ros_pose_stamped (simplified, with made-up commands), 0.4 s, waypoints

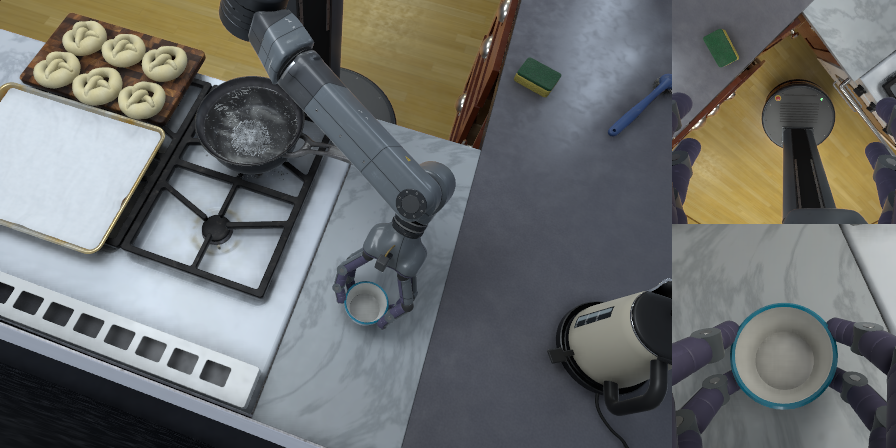R 873 -356 56, 32 -56 -77, -87 -50 0, 70, tips 22 -45 175, 22 44 176, -22 40 175, -22 -39 175. L 508 128 438, 0 0 -100, 0 -100 0, 151, tips 22 88 176, 22 -88 176, -22 -88 176, -22 88 176. Camera 1060 -547 985, -35 21 -91, 47 88 2
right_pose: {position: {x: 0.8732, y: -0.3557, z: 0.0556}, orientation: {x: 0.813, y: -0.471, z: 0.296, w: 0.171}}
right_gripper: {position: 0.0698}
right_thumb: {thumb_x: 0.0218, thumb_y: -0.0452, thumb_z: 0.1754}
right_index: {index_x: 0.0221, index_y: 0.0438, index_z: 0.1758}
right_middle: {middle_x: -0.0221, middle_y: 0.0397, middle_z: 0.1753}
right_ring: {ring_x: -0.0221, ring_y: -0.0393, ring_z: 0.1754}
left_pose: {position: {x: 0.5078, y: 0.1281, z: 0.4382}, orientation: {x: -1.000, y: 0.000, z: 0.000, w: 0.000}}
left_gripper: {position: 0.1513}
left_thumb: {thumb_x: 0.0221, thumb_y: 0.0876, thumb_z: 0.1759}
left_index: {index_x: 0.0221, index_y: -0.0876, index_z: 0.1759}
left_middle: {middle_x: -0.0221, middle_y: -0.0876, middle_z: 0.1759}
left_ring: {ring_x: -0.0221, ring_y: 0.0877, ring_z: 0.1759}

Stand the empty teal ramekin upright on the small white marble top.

right_pose: {position: {x: 0.8730, y: -0.3569, z: 0.0353}, orientation: {x: 0.813, y: -0.471, z: 0.296, w: 0.171}}
right_gripper: {position: 0.0556}
right_thumb: {thumb_x: 0.0221, thumb_y: -0.0299, thumb_z: 0.1728}
right_index: {index_x: 0.0231, index_y: 0.0218, index_z: 0.1718}
right_middle: {middle_x: -0.0211, middle_y: 0.0168, middle_z: 0.1694}
right_ring: {ring_x: -0.0211, ring_y: -0.0164, ring_z: 0.1703}
left_pose: {position: {x: 0.5066, y: 0.1285, z: 0.4385}, orientation: {x: -1.000, y: 0.000, z: 0.000, w: 0.000}}
